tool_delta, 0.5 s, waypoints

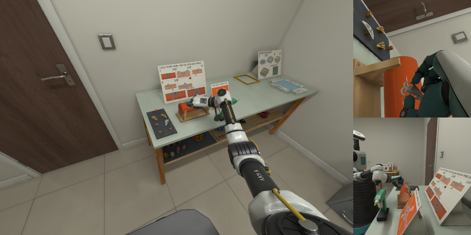R 115 488 641, -36 73 58, -92 -39 -8, 11, tips 17 28 106, 18 64 108, 6 44 69, -10 41 61, -21 40 55. Base. Camera 594, 2 68 73, 100 -3 0

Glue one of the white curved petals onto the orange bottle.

R500500501500500500509t500495501i499507500m500500500r500500501l500500501 B500500500
